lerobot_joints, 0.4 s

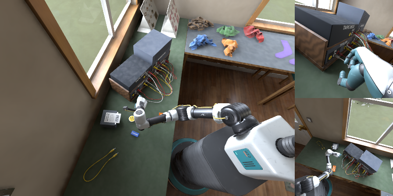R joints 15 31 80 -27 -107 122, 364 -597 109, 8 -45 -89, -67 -69 29, 12, tips 17 28 106, 17 66 108, 6 43 74, -10 40 66, -21 39 60. Torso joints 345. Base. Camera 509 -140 1054, -22 -43 -88, -92 40 3
{"j1.pos": 14.8, "j2.pos": 30.6, "j3.pos": 79.5, "j4.pos": -27.5, "j5.pos": -107.2, "j6.pos": 121.8, "grip.pos": 12, "thumb_x.pos": 17.0, "thumb_y.pos": 28.0, "thumb_z.pos": 106.4, "index_x.pos": 17.3, "index_y.pos": 65.9, "index_z.pos": 107.8, "middle_x.pos": 6.2, "middle_y.pos": 43.2, "middle_z.pos": 74.2, "ring_x.pos": -10.1, "ring_y.pos": 40.4, "ring_z.pos": 66.1, "little_x.pos": -21.1, "little_y.pos": 38.9, "little_z.pos": 59.5, "t1.pos": 344.9, "forward.pos": 0.0, "left.pos": 0.0, "turn_left.pos": 0.0}

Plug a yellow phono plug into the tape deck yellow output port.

{"j1.pos": 19.0, "j2.pos": 20.4, "j3.pos": 85.2, "j4.pos": -34.5, "j5.pos": -100.4, "j6.pos": 105.8, "grip.pos": 12, "thumb_x.pos": 17.0, "thumb_y.pos": 27.7, "thumb_z.pos": 106.4, "index_x.pos": 16.9, "index_y.pos": 66.4, "index_z.pos": 107.7, "middle_x.pos": 6.2, "middle_y.pos": 43.5, "middle_z.pos": 73.8, "ring_x.pos": -10.2, "ring_y.pos": 40.2, "ring_z.pos": 65.6, "little_x.pos": -21.6, "little_y.pos": 38.7, "little_z.pos": 59.5, "t1.pos": 344.9, "forward.pos": 0.0, "left.pos": 0.0, "turn_left.pos": 0.0}
